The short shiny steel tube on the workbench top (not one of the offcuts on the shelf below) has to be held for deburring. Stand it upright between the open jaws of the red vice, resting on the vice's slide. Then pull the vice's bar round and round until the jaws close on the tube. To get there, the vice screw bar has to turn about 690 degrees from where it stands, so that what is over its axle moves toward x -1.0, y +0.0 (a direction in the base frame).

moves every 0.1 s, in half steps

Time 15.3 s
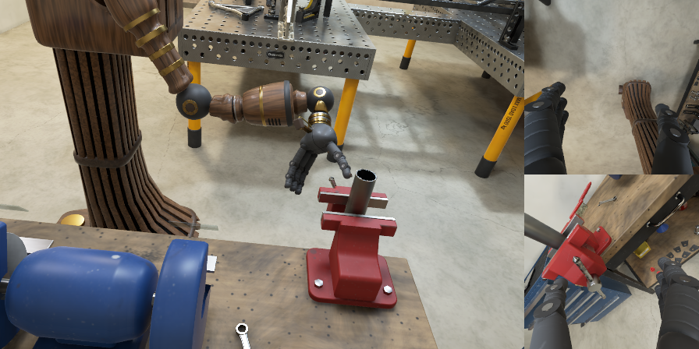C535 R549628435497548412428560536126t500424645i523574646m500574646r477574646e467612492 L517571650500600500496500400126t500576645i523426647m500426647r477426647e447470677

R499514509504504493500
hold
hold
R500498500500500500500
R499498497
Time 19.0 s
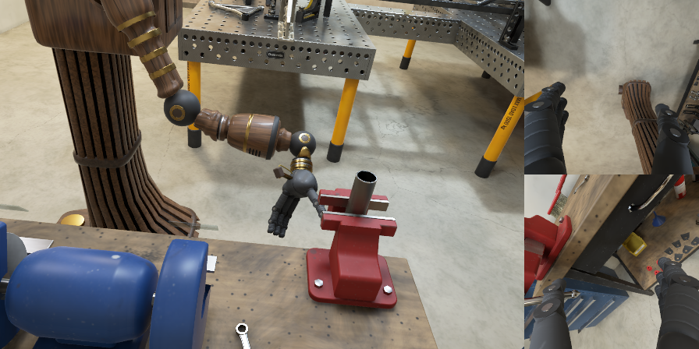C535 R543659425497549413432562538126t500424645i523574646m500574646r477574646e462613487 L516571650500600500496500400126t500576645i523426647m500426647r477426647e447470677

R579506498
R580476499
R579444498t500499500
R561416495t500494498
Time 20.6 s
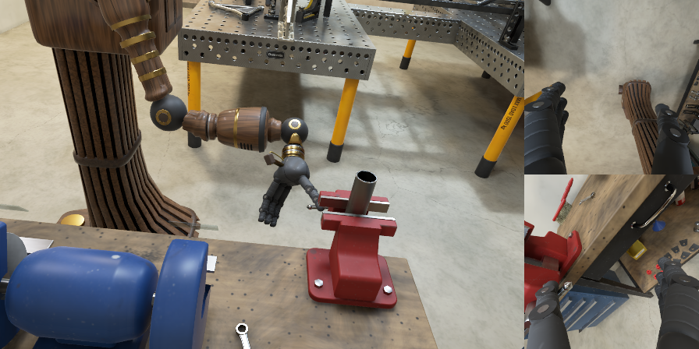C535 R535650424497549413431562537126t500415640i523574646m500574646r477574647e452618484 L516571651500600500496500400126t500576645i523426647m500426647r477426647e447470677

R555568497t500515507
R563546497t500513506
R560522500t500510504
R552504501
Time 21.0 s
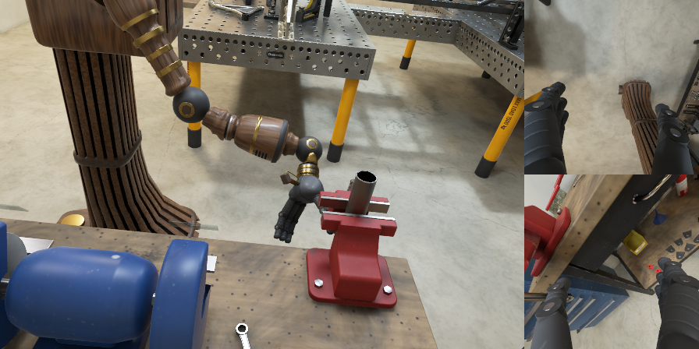C535 R547661423496549413431562538126t500429647i523574646m500574646r477574647e467610487 L517571650500600500496500400126t500576645i523426647m500426647r477426647e447470677

R542494499t500502501
R533494498t500497499
R528496497t500490497
Rt500485495
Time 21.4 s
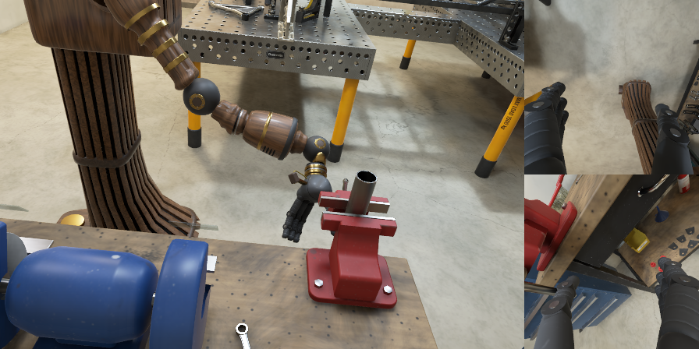C535 R551660423497549413432563538116t500440650i523574646m500574646r477574647e474606487 L515571651500600500496500400126t500576645i523426647m500426647r477426647e447470677

Rt500482494
Rt500479492 L508502498
R518498498t500477491
R507500497t500475489
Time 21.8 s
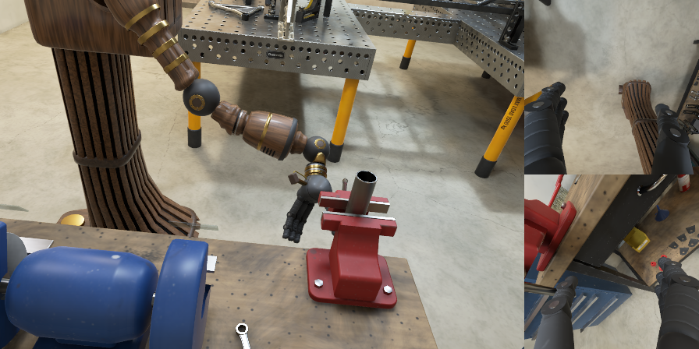C535 R551660423497549413433563538119t500437650i523574646m500574646r477574647e473606487 L516571651500600500496500400126t500576645i523426647m500426647r477426647e447470677

R492504502t500473488
R480500515t500475487
R474492535t500480489
R482492558
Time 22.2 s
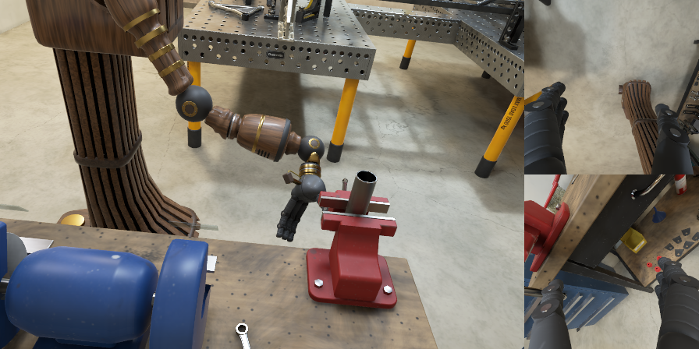C535 R547661426496550414431561539126t500417641i523574646m500574646r477574647e466612488 L517571650500600500496500400126t500576645i523426647m500426647r477426647e447470677

R497494575t500492495 L498500503
R504496575t500504502
R505500564t500512507
R502502550t500513507
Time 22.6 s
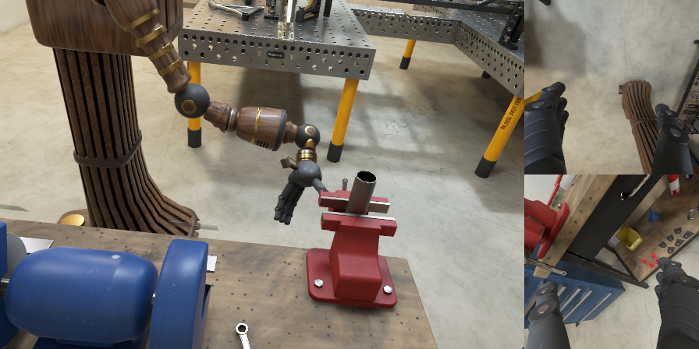C535 R547660440497550413431561538126t500412638i523574646m500574646r477574647e465613498 L517571651500600500496500400126t500576645i523426647m500426647r477426647e447470677

R500500539t500510505
R498498521
R498498506
Rt500502501
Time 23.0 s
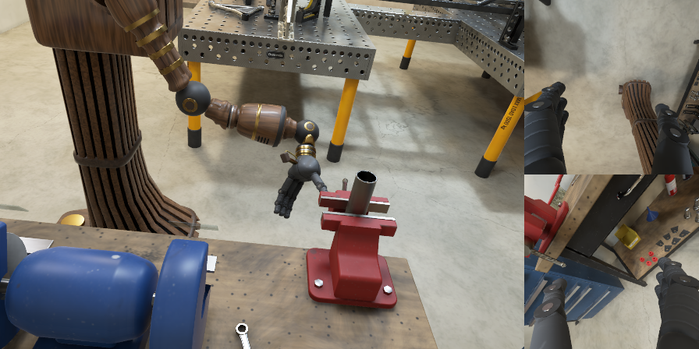C535 R547660447497550413431561538126t500423644i523574646m500574646r477574647e465614501 L517571650500600500496500400126t500576645i523426647m500426647r477426647e447470677

hold
R500500500
hold
hold
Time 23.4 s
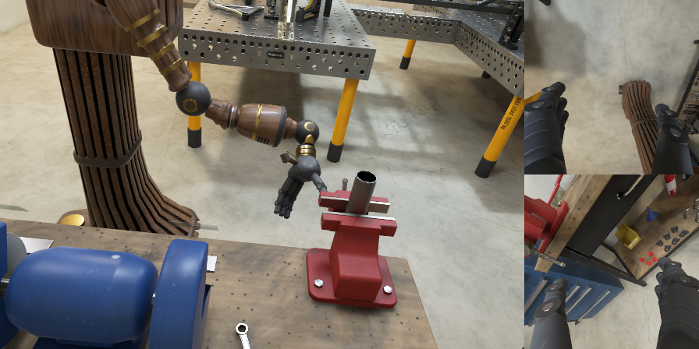C535 R547661447497550413430561538126t500424645i523574646m500574646r477574647e465614501 L517571650500600500496500400126t500576645i523426647m500426647r477426647e447470677

R500500500
hold
hold
hold
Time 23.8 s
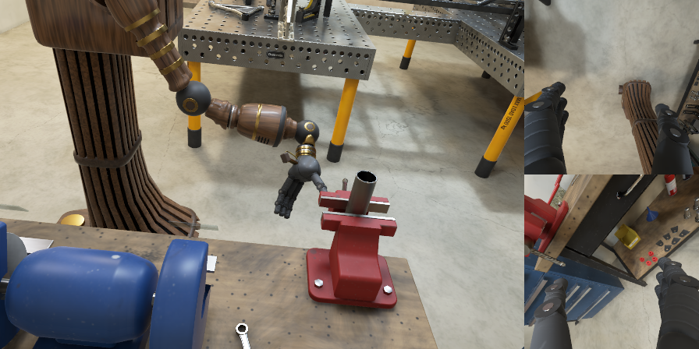C535 R547661447497550413430561538126t500424645i523574646m500574646r477574647e465613501 L517571650500600500496500400126t500576645i523426647m500426647r477426647e447470677

hold
hold
hold
hold
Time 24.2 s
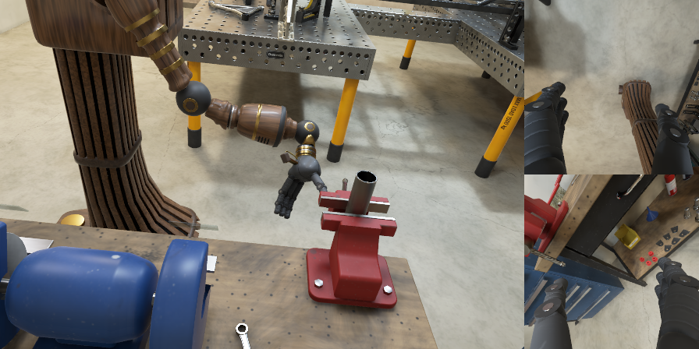C535 R547661447497550413430561538126t500424645i523574646m500574646r477574647e465613501 L517571650500600500496500400126t500576645i523426647m500426647r477426647e447470677

done
